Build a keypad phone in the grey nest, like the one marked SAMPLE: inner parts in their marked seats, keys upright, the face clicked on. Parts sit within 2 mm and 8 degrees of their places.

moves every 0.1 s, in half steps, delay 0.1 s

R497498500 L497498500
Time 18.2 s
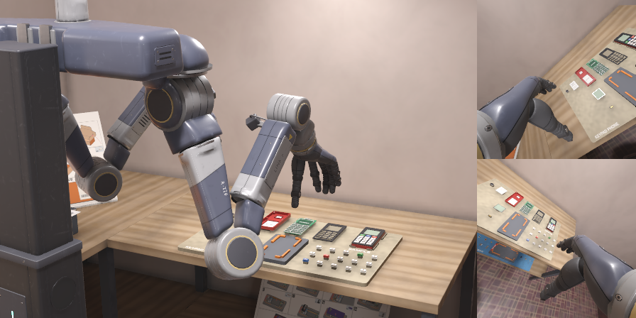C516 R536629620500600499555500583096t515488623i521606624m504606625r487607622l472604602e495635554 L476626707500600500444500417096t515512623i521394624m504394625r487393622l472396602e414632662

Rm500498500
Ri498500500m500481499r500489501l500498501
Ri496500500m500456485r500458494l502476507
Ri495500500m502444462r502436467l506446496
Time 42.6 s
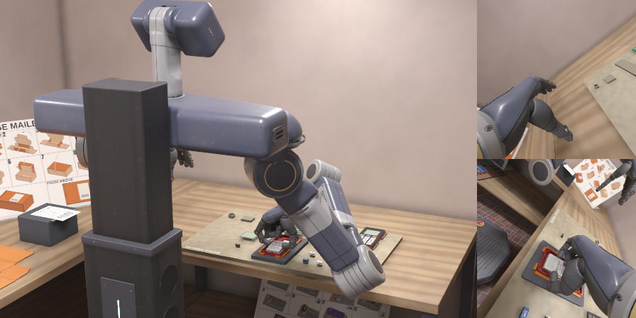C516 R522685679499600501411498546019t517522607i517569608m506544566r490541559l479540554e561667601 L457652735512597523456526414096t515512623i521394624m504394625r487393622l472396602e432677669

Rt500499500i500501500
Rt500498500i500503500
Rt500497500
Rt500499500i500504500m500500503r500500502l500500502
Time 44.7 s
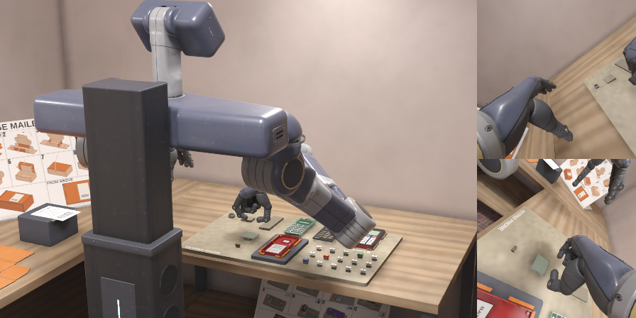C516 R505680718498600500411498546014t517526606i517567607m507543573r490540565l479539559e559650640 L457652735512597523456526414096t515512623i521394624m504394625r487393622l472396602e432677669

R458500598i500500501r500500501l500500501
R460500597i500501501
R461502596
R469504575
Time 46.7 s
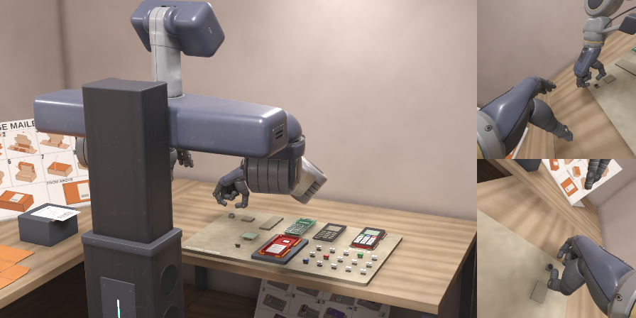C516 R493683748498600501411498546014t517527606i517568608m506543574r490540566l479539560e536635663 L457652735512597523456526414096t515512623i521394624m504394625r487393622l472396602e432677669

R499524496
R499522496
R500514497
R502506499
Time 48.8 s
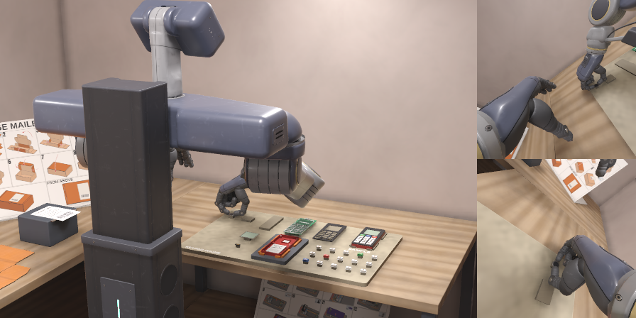C516 R493688747498600501411498546004t518532607i518560608m506544569r490540562l478540556e535637663 L457652735512597523456526414096t515512623i521394624m504394625r487393622l472396602e432677669

R502482496
R506466488i501496498m500500499r500501499l501500499
R515458476e539496489
R532468449
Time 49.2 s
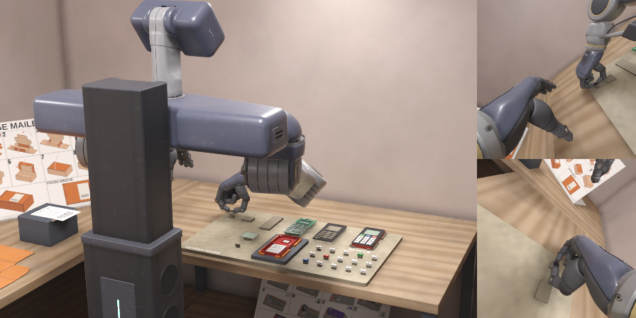C516 R494683746498600501411498546004t518532607i518560608m506544569r490541561l479540556e540636661 L457652735512597523456526414096t515512623i521394624m504394625r487393622l472396602e432677669

R548484424
R556494411
R558498410
R558500410498500501500
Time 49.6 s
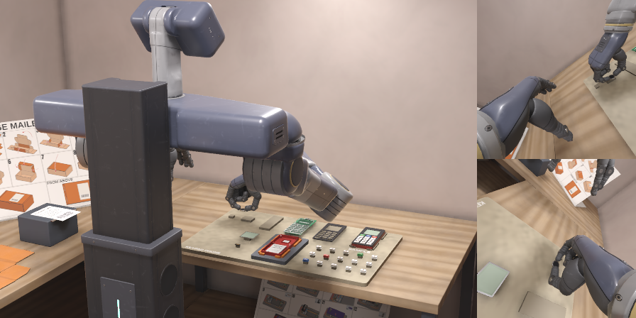C516 R504680730498600502411497546004t518532607i518560608m506544568r490541561l479540555e556646646 L457652735512597523456526414096t515512623i521394624m504394625r487393622l472396602e432677669

R558500410e547534423
R559500409e542530422
R559500409e532530419
R557500413
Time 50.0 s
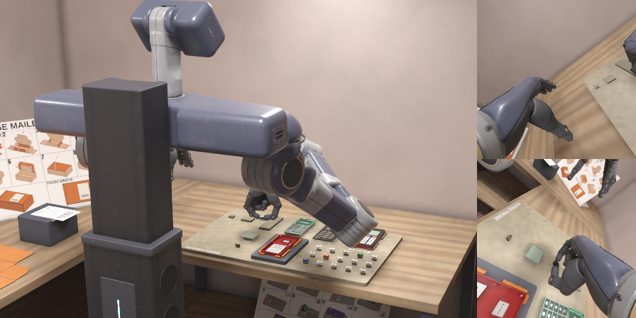C516 R517680710498600502411497546004t518532607i518560608m506544568r490541561l479540555e565654628 L457652735512597523456526414096t515512623i521394624m504394625r487393622l472396602e432677669

R554500418
R541504435
R527508455
R515510476
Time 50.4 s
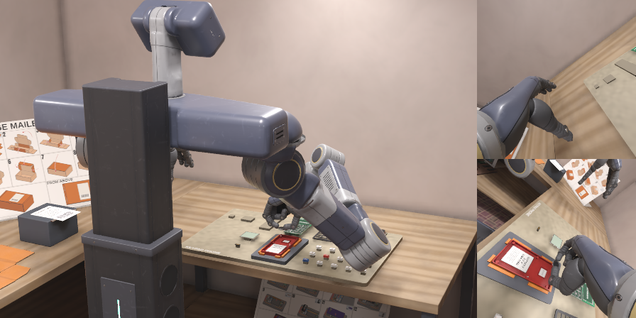C516 R528680695498600502411497546004t518532607i518560608m506543568r490541561l479540555e566660614 L457651735512597523456526414096t515512623i521394624m504394625r487393622l472396602e432677669

R506508491
hold
R499502498
hold
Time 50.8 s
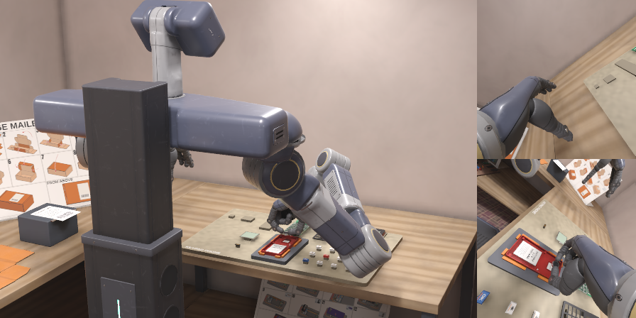C516 R529682693498600501411498546004t518532607i518560608m506543568r490541561l479540555e566660613 L457652735512597523456526414096t515512623i521394624m504394625r487393622l472396602e432677669

hold
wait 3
R498498501
hold
hold
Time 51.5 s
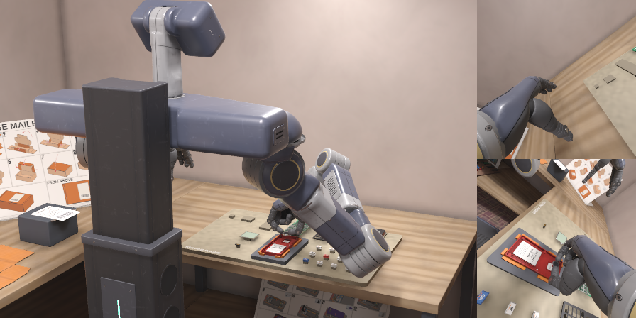C516 R529682693498600501411498546004t518532607i518560608m506543568r490541561l479540555e566660614 L457652735512597523456526414096t515512623i521394624m504394625r487393622l472396602e432677669

hold
R499508498
R499516498
R499516498
R499512498
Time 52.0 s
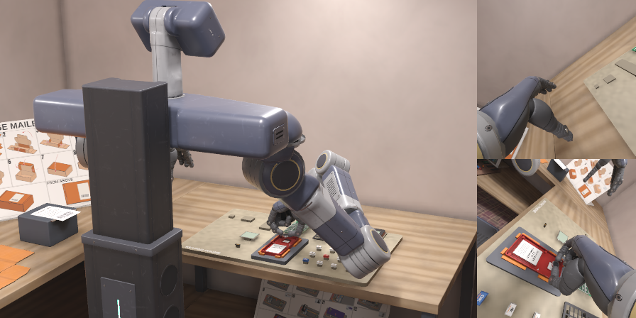C516 R529684693498600501411497546004t518532607i518560608m506543568r490541561l479540555e565661613 L457652735512597523456526414096t515512623i521394624m504394625r487393622l472396602e432677669

hold
R499504498i500497499
Rt500501500i500499500
Rt500499500i500501500
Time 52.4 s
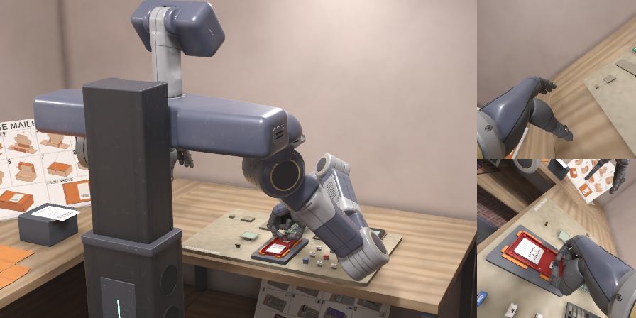C516 R529686693498600501411498546004t518532607i518560609m506543568r490541561l479540555e564662613 L457652735512597523456526414096t515512623i521394624m504394625r487393622l472396602e432677669

Rt500497500i500502500
hold
Rt500499500i500503500m500500502r500500502l500500502
Rt500501500m500500504r500499503
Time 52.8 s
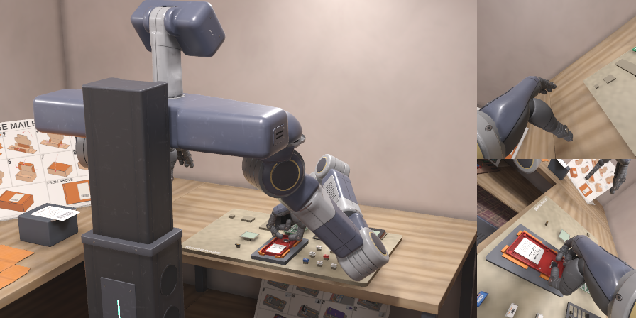C516 R529686693498600501411498546008t518529607i518562609m506543568r490541561l479540555e564662613 L457652735512597523456526414096t515512623i521394624m504394625r487393622l472396602e432677669

Ri500501499m500500505
Rr500499503l500500502
Rm500500502r500500502
Rr500500502l500500502
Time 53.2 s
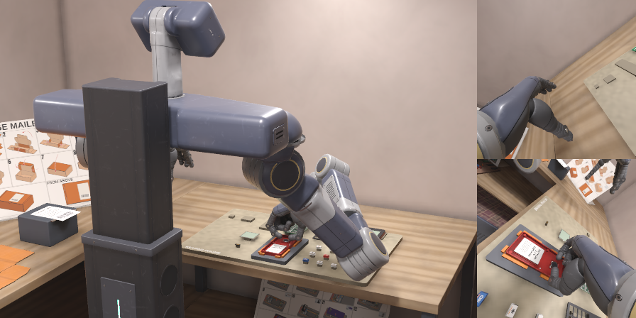C516 R529686693498600501411498546007t518531607i518563608m506543574r490540565l478540558e564662613 L457652735512597523456526414096t515512623i521394624m504394625r487393622l472396602e432677669

R499496498
R499490498
R501482502t499496500i499504500
R508474517t498488501i498512500
R516472538t497484504i497517504e520466537
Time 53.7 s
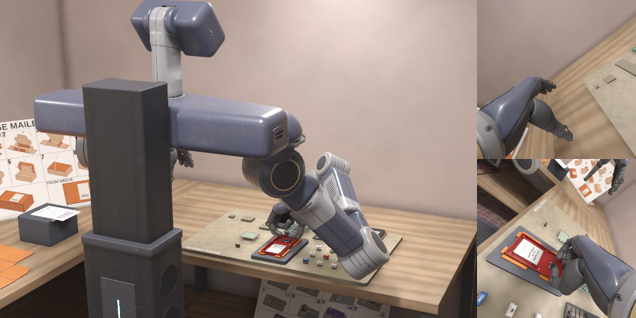C516 R529683694498600501411498546010t517529607i518565608m506543574r490540566l478540559e566660615 L457652735512597523456526414096t515512623i521394624m504394625r487393622l472396602e432677669

R524482562t498487504i498514504e519456556
R532492581500500497500t499492503
R535498588
R534500582500500497500
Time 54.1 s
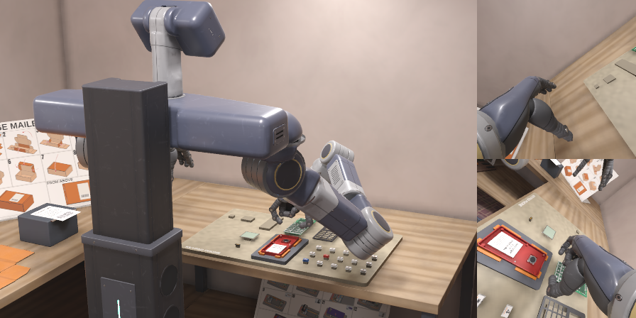C516 R535680709499600500411499546033t515514611i515581612m506543574r490540566l478540559e568650629 L457652735512597523456526414096t515512623i521394624m504394625r487393622l472396602e432677669

R524504559
R515508536
R508510517
R504508505
